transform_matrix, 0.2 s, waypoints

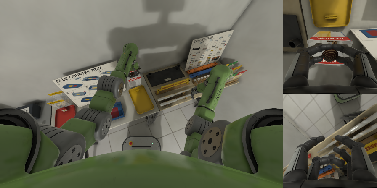R 429 -400 160, 0 0 -100, 26 97 0, 26, tips 18 -21 146, 18 22 146, -18 17 145, -18 22 97. L 643 68 127, 0 0 -100, -34 94 0, 0, tips 18 10 130, 18 -3 130, -18 -25 130, -18 25 130. Base. Head 0 62. Camera 99 -1 812, 47 0 -88, 0 -100 0
right matrix: -0.965 0.261 -0.001 0.429 0.261 0.965 0.005 -0.400 0.002 0.004 -1.000 0.160; gripper: 0.026; thumb: 0.018 -0.021 0.146; index: 0.018 0.022 0.146; middle: -0.018 0.017 0.145; ring: -0.018 0.022 0.097
left matrix: -0.940 -0.342 0.002 0.643 -0.342 0.940 -0.001 0.068 -0.001 -0.002 -1.000 0.127; gripper: 0.000; thumb: 0.018 0.010 0.130; index: 0.018 -0.003 0.130; middle: -0.018 -0.025 0.130; ring: -0.018 0.025 0.130
base: 0.000 0.000 0.000
head: 0.001 1.079

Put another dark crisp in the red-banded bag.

right matrix: -0.967 0.254 0.004 0.429 0.254 0.967 0.004 -0.400 -0.003 0.005 -1.000 0.160; thumb: 0.018 -0.020 0.146; index: 0.018 0.021 0.147; middle: -0.017 0.017 0.145
left matrix: -0.939 -0.343 0.003 0.643 -0.343 0.939 -0.002 0.068 -0.003 -0.003 -1.000 0.123; gripper: 0.001; thumb: 0.018 0.008 0.129; index: 0.018 0.000 0.129; middle: -0.018 -0.022 0.129; ring: -0.018 0.022 0.130
head: 0.011 1.076
